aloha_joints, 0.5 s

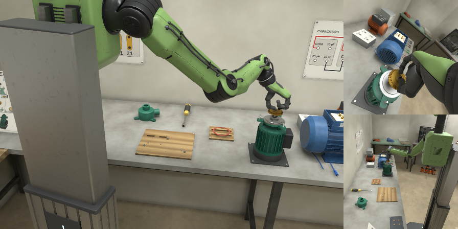R joints 26 37 65 -79 65, 519 -565 214, -1 0 -100, 20 -98 0, 4, tips 13 33 106, 23 58 109, 7 45 74, -10 41 66. Torso joints 923. Base. Camera -686 -542 767, 83 31 -46, 35 -94 2
[0.449, 0.654, 1.140, -1.383, 1.136, 0.04, 0.013, 0.033, 0.106, 0.023, 0.058, 0.109, 0.007, 0.045, 0.074, -0.010, 0.041, 0.066, 0.923, 0.000, 0.000, 0.000]

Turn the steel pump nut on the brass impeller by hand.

[0.447, 0.655, 1.141, -1.383, 1.137, 0.00, 0.014, 0.043, 0.104, 0.022, 0.047, 0.105, 0.007, 0.045, 0.074, -0.010, 0.041, 0.065, 0.923, 0.000, 0.000, 0.000]
